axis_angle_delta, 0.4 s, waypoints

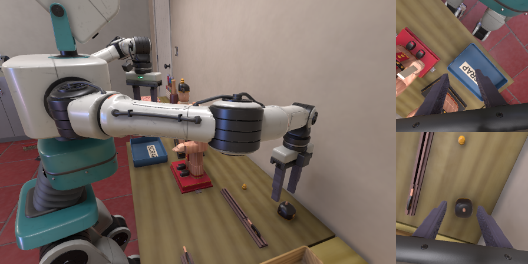R 548 -429 79, 0 0 -100, 100 -5 0, 65. L 307 76 236, 0 0 -100, -65 76 0, 57. Base. Camera 25 -704 518, 52 75 -41, 83 -56 1

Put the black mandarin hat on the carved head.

right position: -0.1 0.0 0.2; rotation: -0.02 -1.00 0.03 0.2
left position: -0.2 0.0 0.1; rotation: -0.02 -1.00 -0.04 0.3
base: -3.6 0.0 0.0
